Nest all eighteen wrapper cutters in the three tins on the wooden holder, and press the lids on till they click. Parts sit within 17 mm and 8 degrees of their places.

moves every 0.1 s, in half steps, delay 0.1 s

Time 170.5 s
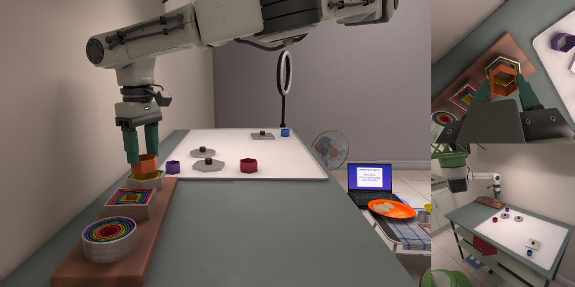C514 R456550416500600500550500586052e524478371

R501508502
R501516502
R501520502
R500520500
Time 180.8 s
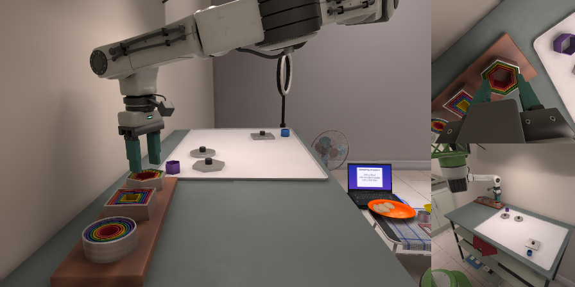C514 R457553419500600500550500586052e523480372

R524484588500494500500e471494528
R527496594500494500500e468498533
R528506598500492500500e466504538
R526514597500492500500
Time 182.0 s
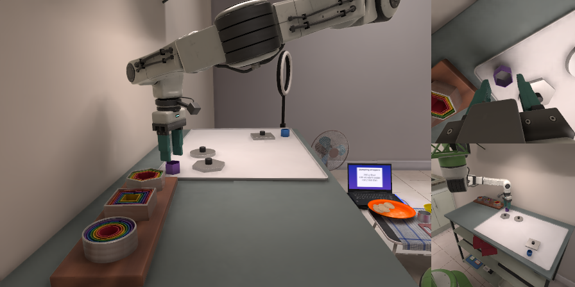C514 R467560454500600500541500591052e513487387

R500512500500498500500
R500524500e500508506
R500526500e500508506
R500518500
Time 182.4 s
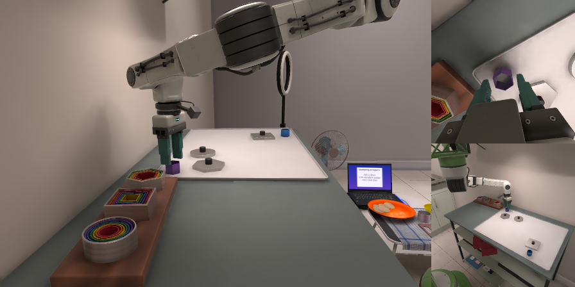C514 R467564454500600500541500591052e513488387

R501510502
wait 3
R500498500500500500482
hold
hold
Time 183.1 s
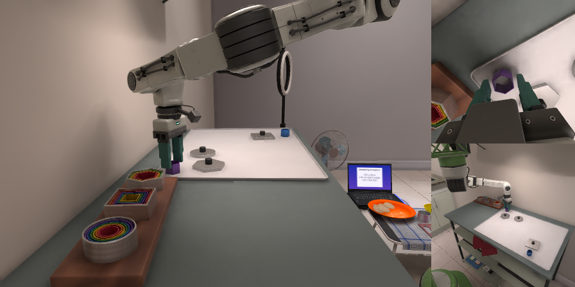C514 R467565454500600500541500591052e513489388

hold
hold
hold
hold
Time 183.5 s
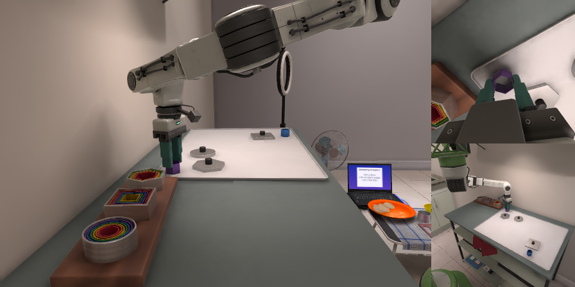C514 R467565454500600500541500591039e513489388

R500500500500500500494
R500486500
R500460500
R499436493
R497422481500504500500e500454482
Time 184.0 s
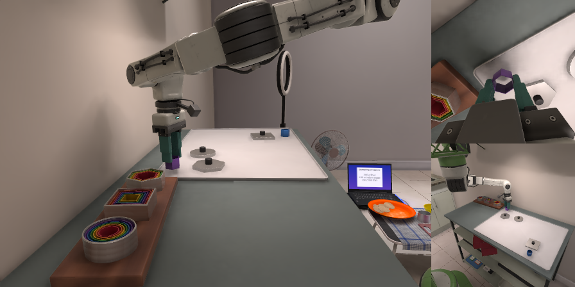C514 R467558453500600500541500591038e513485386

R489428457500506500500e510454469
R481450424500506500500e525464456
R474472401502508499500
R471488392500508500500
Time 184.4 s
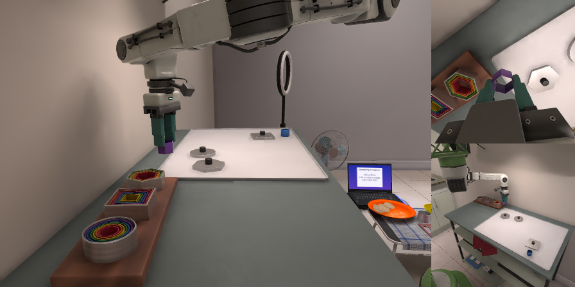C514 R463547439500600500545500589038e517478377

R471500398500508500500
R475506408500508500500e524494473
R480512429500506500500
R487518452498504501500
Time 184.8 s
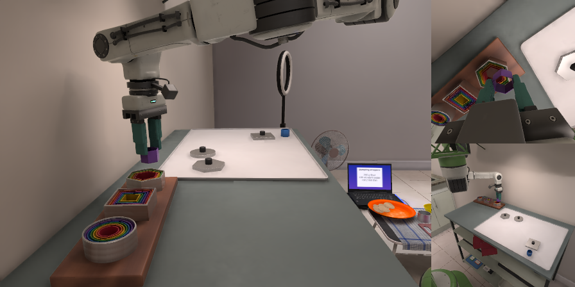C514 R457548420500600501550499587038e523477371

R494518476
hold
hold
R500500500
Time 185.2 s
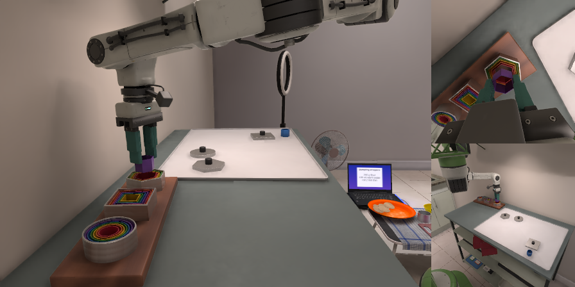C514 R457550416500600500551500586038e524479371

hold
R500504500
R501512502
R501518502
R501520502
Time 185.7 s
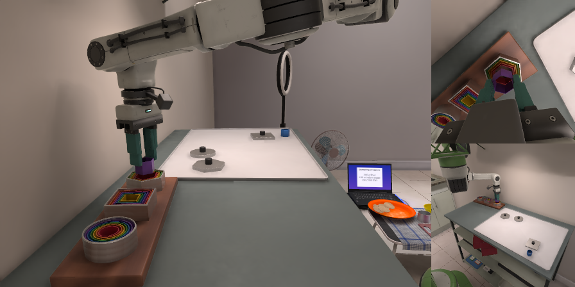C514 R457552416500600500551500586038e524480371

R501520502
R500520500
R500518500
R500516500
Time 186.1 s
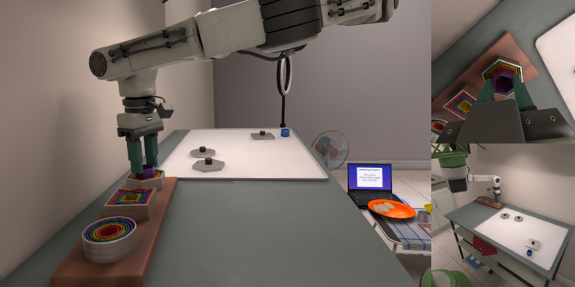C514 R457557417500600500551500586038e524483371

R500510500
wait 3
R500500500500500500510
R500500500500500500506
hold
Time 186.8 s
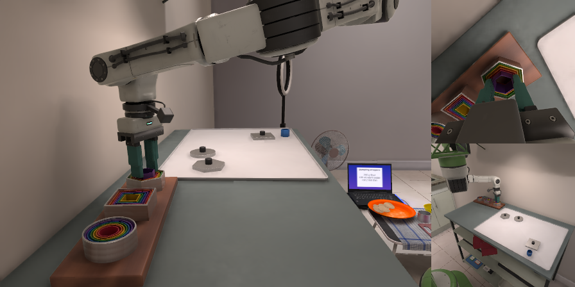C514 R457558416500600500551500586038e524484372

hold
hold
hold
R503486503
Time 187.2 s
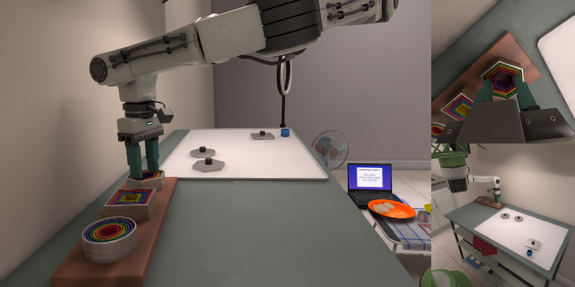C514 R457558417500600500551500586044e524484372

R507462508
R521452524e498468494
R541462549500498500500
R558478572500494500500
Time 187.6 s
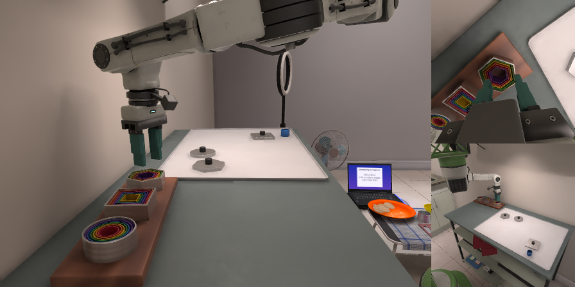C514 R461550422499600500550500587044e524479370

R567492582500492500500
R569500588499492498500e486508515
R572502591500492497500e480506520
R574500590502490499500e477508525
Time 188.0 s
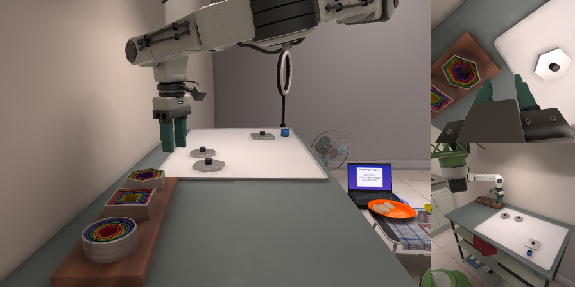C514 R476550440500600500545500589044e522480373

R572498588500490500500e474514531
R571500590500492500500e469516538
R571500590500492500500e464516547
R574500590502490499500e463518554
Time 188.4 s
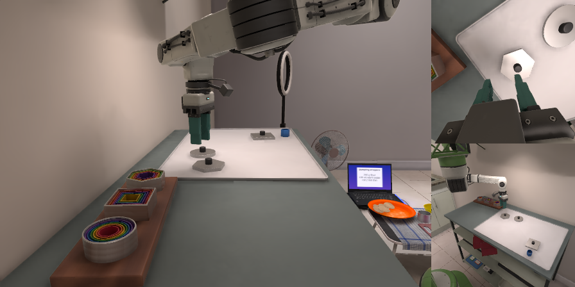C514 R491550459499600500539501592044e516483381

R574500590502490499500e461520561
R571500590500492500500
R571500590500492500500
R571500590500492500500
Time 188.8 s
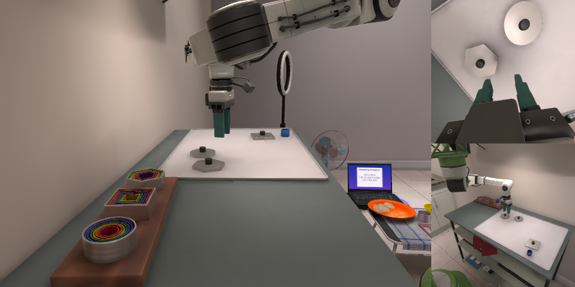C514 R506550479499600500533500595044e507488396

R572500588502490499500e466522594
R572500588502490499500
R572500588500492500500
R574500590500492500500
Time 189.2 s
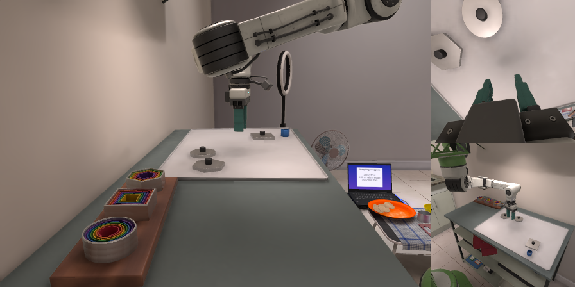C514 R522550497500600500526500596044e501493418

R572500588500490500500e488518617
R571500590500490500500e495514619
R571500590500492500500e504514619
R572500588502492499500e514516616
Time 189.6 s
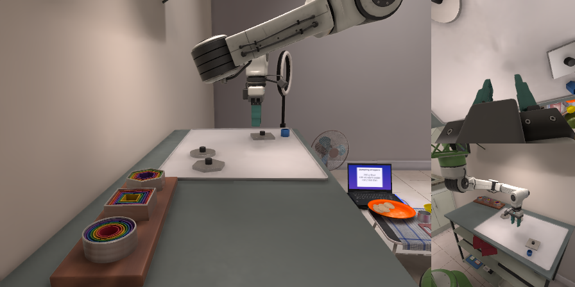C514 R537550516500600499520501598044e500496444

R571500590502492499500e521512615
R571500590500492500500e528508614
R572500588501492502500e537508611
R572500588503490500500e543504606
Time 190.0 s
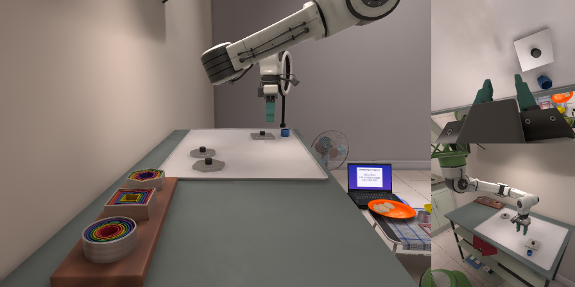C514 R553550535500600499513501599044e506498468

R572504588502490499500e547502602
R566516581500492500500e550502590
R552532566501494502500
R535540546503494500500
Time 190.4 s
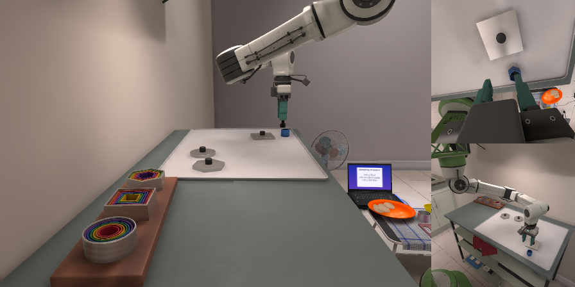C514 R566554552500600499507501600044e516499487

R518542524
R505532509502498499500
hold
hold
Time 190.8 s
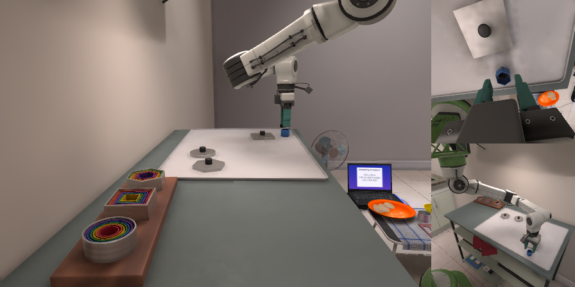C514 R569560556500600500505500600044e519503489

hold
R500514500
R501526502
R502526499
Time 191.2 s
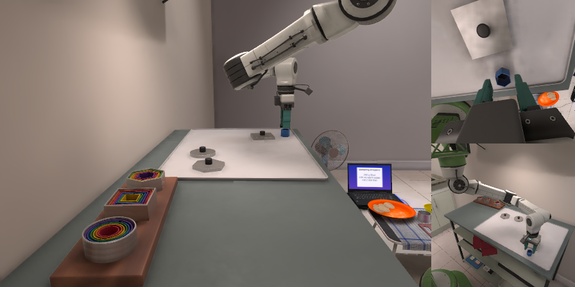C514 R569563556500600500505500600044e520504489

R502516499
R500508500
hold
R500500500
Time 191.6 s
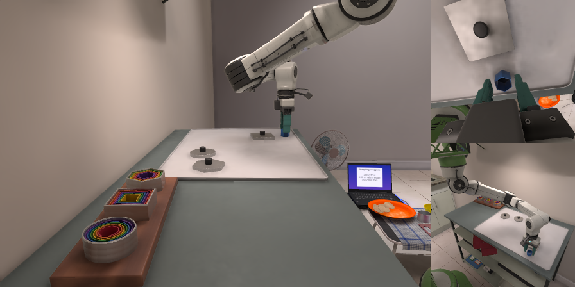C514 R569566556500600500505500600044e520506488

hold
R500500500500500500482
hold
hold
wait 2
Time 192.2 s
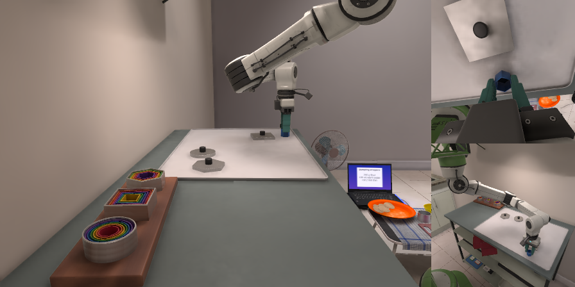C514 R569566556500600500505500600031e520506488

hold
R500494500500500500494
R500474500
R499450498e488472508
R494430490e481464503
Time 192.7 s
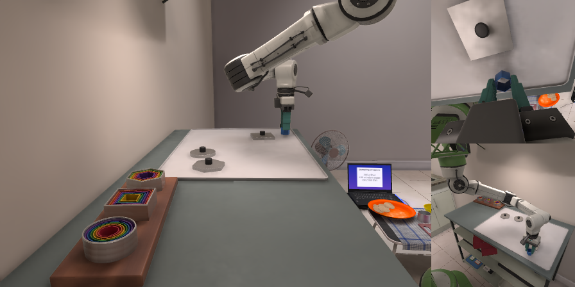C514 R569560556500600500505500600031e519503489

R484422479498504501500e474462491
R463436455498506501500e461474462
R445460431500508500500e449486430
R434482416500508500500e446496409
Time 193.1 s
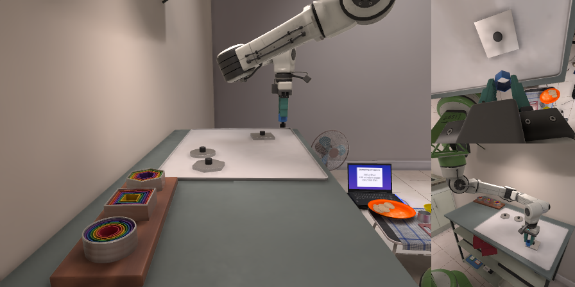C514 R561547547500600501509499600031e511497481

R432494413497508500500e453498401
R432498413497508500500e460498397
R432500413500508500500e466498392
R432500413500508500500e470494388
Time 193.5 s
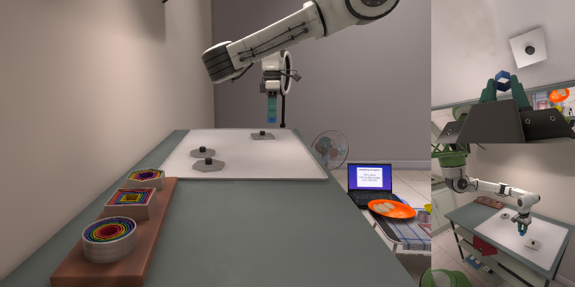C514 R547547528500600501515499599031e502497459

R431500412498508501500
R430498415498508501500
R430500415499508498500
R430500415499508498500e500482385
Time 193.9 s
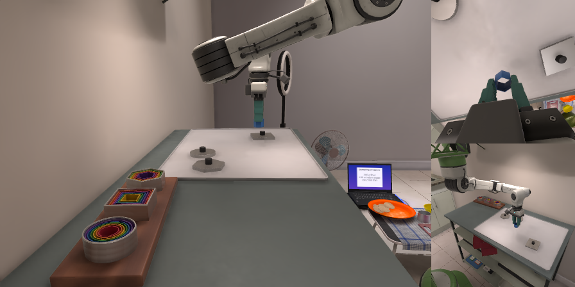C514 R532547510500600500521500598031e499496434

R432500413500508500500e507476387
R432498413498510501500
R432498413500508500500
R432498413500508500500
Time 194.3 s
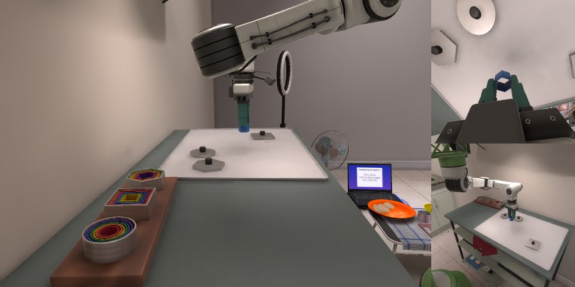C514 R517547491500600500527500596031e502491410

R430498415500508500500e533476404
R432500416498508501500e534474414
R432500413498508501500e538476419
R432500413500508500500e540478427
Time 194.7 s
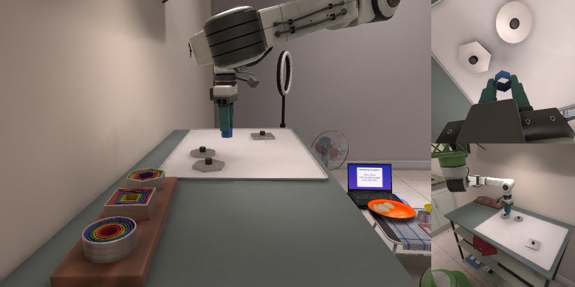C514 R502547473500600500533500594031e510487391

R430498415500508500500
R430498415498508501500
R432498413498508501500
R432500416500508500500e531484459
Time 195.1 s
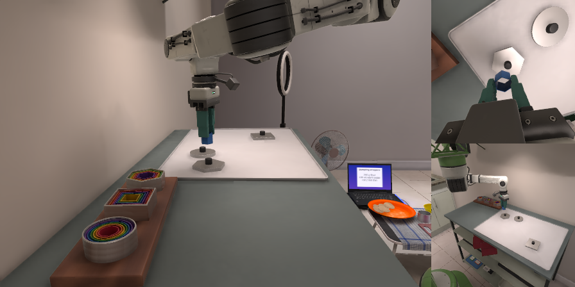C514 R488546455500600500539500592031e518483378

R432500416500508500500e528482465
R432500413498510501500e525484470
R432498413498510501500e521488476
R430498415500508500500e515492484
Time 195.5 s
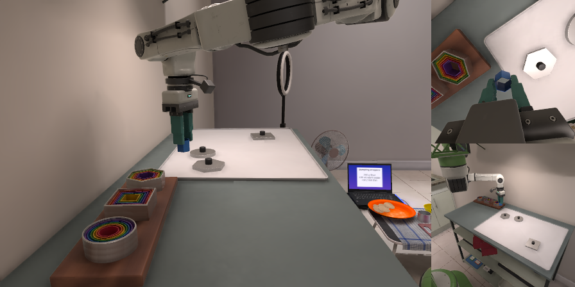C514 R473546436500600500545500589031e524480372

R432500416500508500500e511492488
R438504424500508503500e506492492
R448508434500506503500
R463514455500504500500
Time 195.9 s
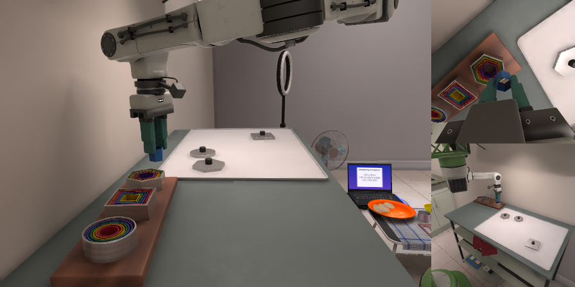C514 R460547420500600500549500587031e525479370

R479520473
R489514488498502501500
hold
hold
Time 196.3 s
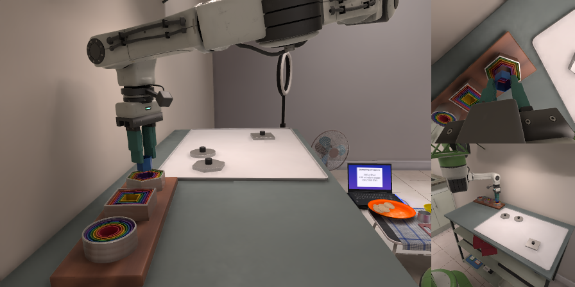C514 R457550416500600500551500586031e525480371

hold
R501508502
R501516504500502500500
R501522504
R501520502
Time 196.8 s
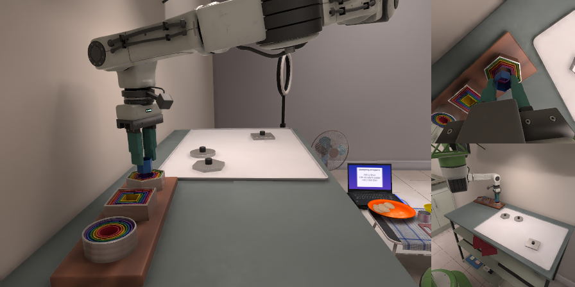C514 R457552417500600500551500586031e525482371

R502520499
R500520500
R500518500
R500512500
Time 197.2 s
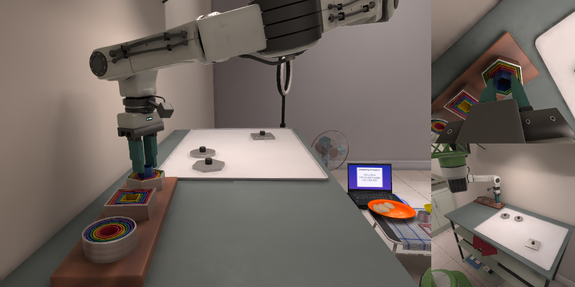C514 R457557417500600500551500586031e525485372

R500506500
hold
hold
hold
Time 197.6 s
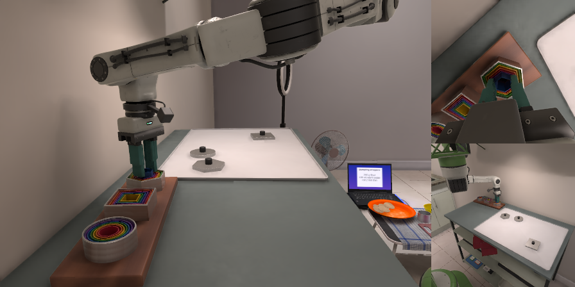C514 R457558417500600500551500586031e525485372

R501498502500500500510
R501498502500500500505
hold
hold
hold
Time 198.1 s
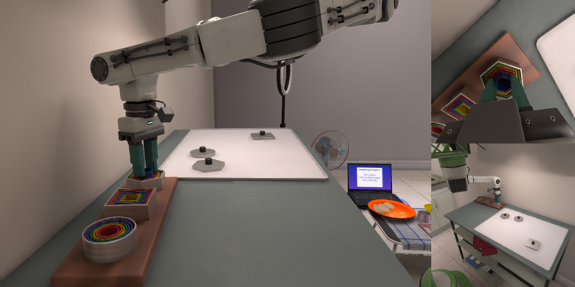C514 R457558417500600500551500586035e525485372

hold
R501488502
R502466506e499480496
R511456525500498500500e493472498
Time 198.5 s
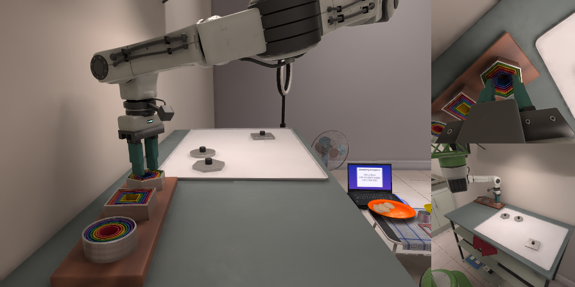C514 R457555417500600500551500586036e525483372

R521462554e487478506
R529478578502496499500e480492517
R532492591500494500500e476500524
R535500597500492500500e469510535
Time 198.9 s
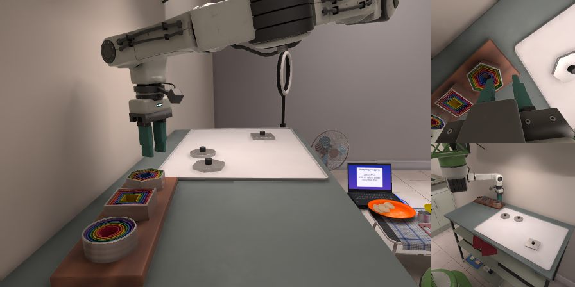C514 R462550432499600500549500587036e521481374

R538502600500492500500e468512539
R536502599500494500500e466510543
R539504599502494499500e464510547
R538502600502494499500e463510554
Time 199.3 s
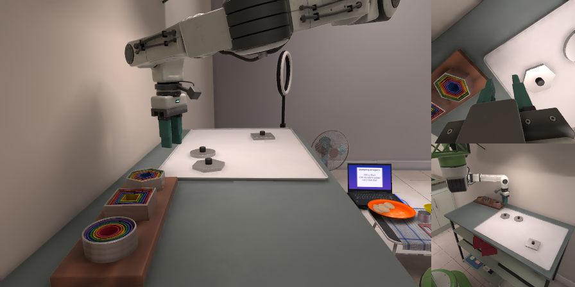C514 R470550453500600500544500590036e514483383

R536502599500492500500e462510560
R536502599500492500500e463512564
R536502599500494500500e466514567
R536504599500494500500e467512572
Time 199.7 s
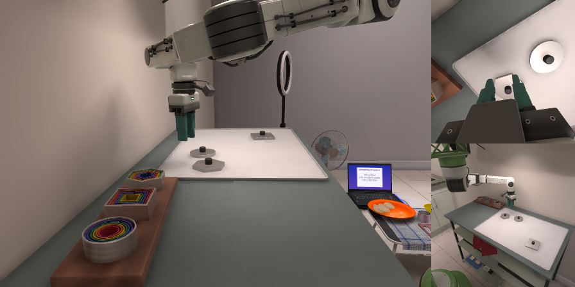C514 R478551474500600500539500592036e506485397

R536508599500494500500e470512577
R531518587500494500500e477518571
R527534570500494500500e486526560
R518542548502494499500e496528541
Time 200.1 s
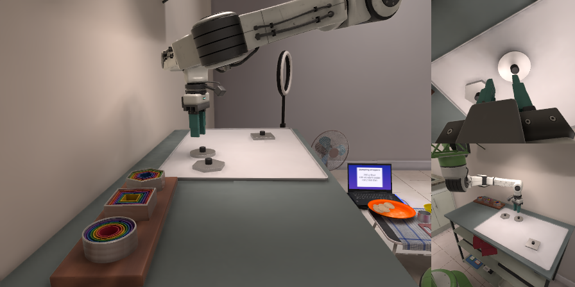C514 R485555493500600499535501594036e501489412

R510540526e501524523
R502528509501498502500
R501514502
hold
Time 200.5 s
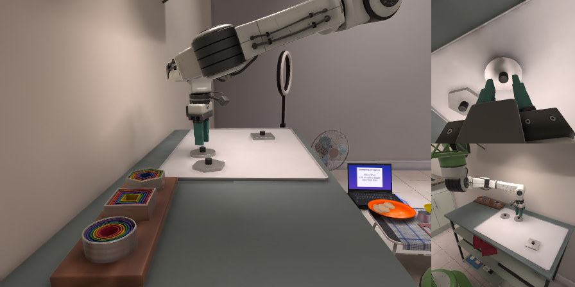C514 R486561496500600500533500594036e501493416

hold
hold
R500516500
R500532500
R503534500
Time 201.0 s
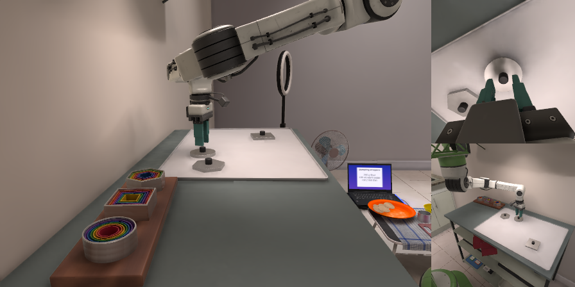C514 R486564496500600500533500594036e502495416

R502522499
R500512500
hold
hold
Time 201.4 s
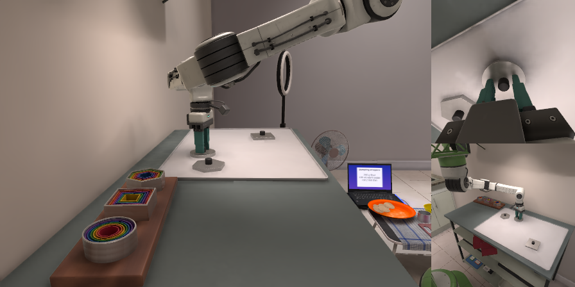C514 R486568496500600500533500594036e502496416

hold
R500498500500500500475
hold
hold
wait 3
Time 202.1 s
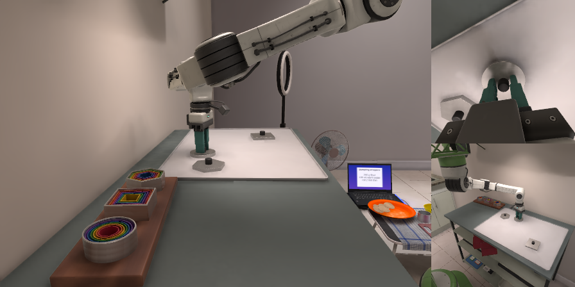C514 R486568496500600500533500594021e502496416

hold
hold
R502486499
R502462499
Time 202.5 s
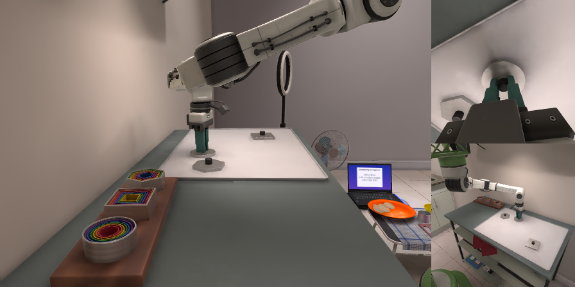C514 R486567496500600500533500594020e502496416

R499438493e489464491
R495422486e490454482
R491426460e500458460
R486444427e514468431
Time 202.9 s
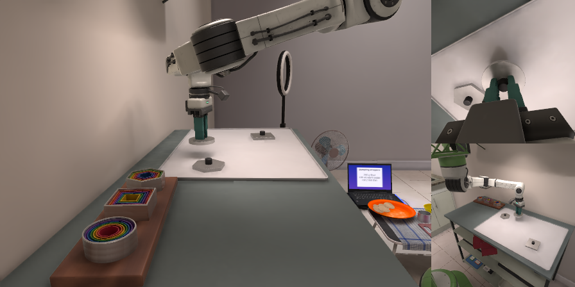C514 R485553492499600500533500594020e501488411

R479466404e527478415
R478484394e535486413
R477494392e542492415
R477496392499498498500e545492421
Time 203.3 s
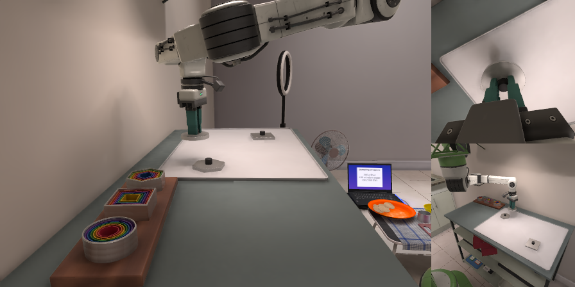C514 R481548471500600500533500594020e508485393

R477494392e547488424
R479496391e552486425
R477496392e551486434
R477494392e550490442
